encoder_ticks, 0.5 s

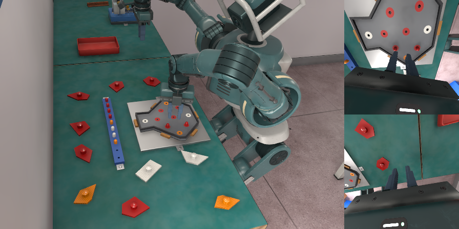R joints 147 82 -121 117 -71 110 -144, 328 -383 173, 0 0 -100, 1 -100 0, 22. L joints 135 19 -120 127 -59 59 -21, 299 55 79, 0 0 -100, -95 31 0, 22. Torso joints 253. Base. Camera 588 813 762, -26 -72 -64, -96 28 8
3721,2980,675,3380,1238,3296,407,22,3586,2267,686,3491,1380,2720,1812,22,253,0,0,2048

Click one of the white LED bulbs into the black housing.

3721,2979,675,3379,1238,3296,407,22,3494,2251,653,3233,1389,2804,1654,22,253,0,0,2048
